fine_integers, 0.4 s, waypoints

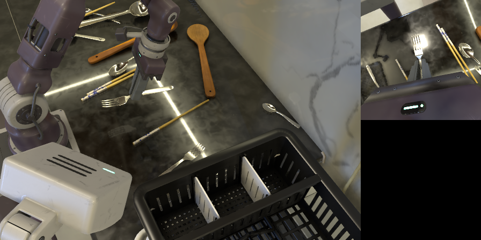R 372 83 78, -35 5 -94, 12 99 0, 9. Camera 166 -632 881, 27 57 -78, 90 -43 -1
37188,8331,7762,-1655,-27756,-350,853

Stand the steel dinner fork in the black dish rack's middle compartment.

38210,-2759,17462,-7468,-28088,-877,0
